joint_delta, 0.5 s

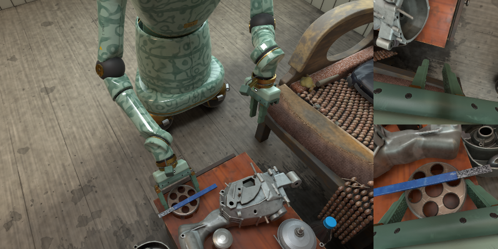R joints 35 22 -21 68 12 -28 32, 650 -316 19, 71 -1 -71, 0 -100 1, 107. L joints 52 -4 -37 92 51 -122 -8, 594 -1 196, 20 -13 -97, -98 -1 -20, 28. Torso joints 21. Camera 1001 -470 907, -55 29 -79, 49 87 -3

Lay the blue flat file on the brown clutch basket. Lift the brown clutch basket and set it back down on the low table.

R503498500494498501499502
